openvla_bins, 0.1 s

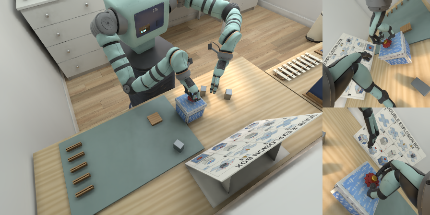R 141 -43 783, 7 59 80, 57 64 -52, 14, tips 14 20 91, 14 57 92, 5 37 56. L 256 -118 798, 6 60 80, 36 -76 54, 81, tips 13 30 90, 18 -108 91, 3 -108 93. Base. Camera 740, -7 -59 -80

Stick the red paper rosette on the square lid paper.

126 131 131 128 128 128 35 128 128 128 128 128 128 128 128 128 128 128 128 128 128 128 255 128 128 128 128 128 128 128 128 128 128 128 128
